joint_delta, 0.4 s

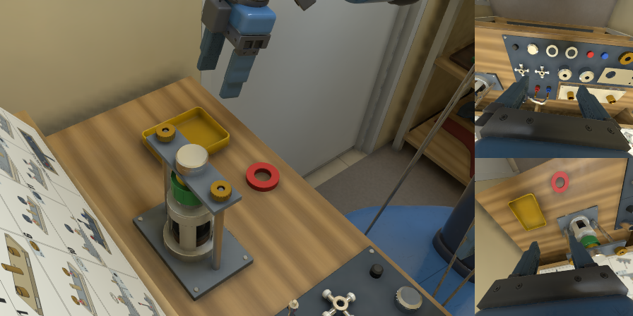R joints -2 21 102 -2 -108 3, 587 -207 223, 26 -2 -97, 5 100 -1, 58. L joints 1 0 123 0 -107 -1, 467 221 185, 28 0 -96, 0 100 0, 94. Torso joints 757. Base. Camera 916 297 703, -41 -54 -73, -84 54 6

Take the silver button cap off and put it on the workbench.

R435641315490497577500 L499501498499500501500 B500500500
